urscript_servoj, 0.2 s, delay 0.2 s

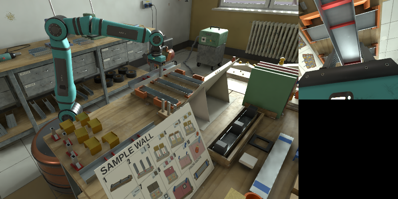R joints -26 4 99 0 77 -43, 630 279 163, 0 -1 -100, -94 35 0, 59. Base. Camera 1058 -745 664, -36 76 -53, 91 41 -4
servoj([-0.4595, 0.0702, 1.7291, -0.0084, 1.3411, -0.7551])
rq_move(117)
set_base([0.000, 0.000, 0.0000])

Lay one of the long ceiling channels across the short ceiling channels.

servoj([-0.6110, 0.1604, 1.6799, -0.0029, 1.2989, -0.6057])
rq_move(140)
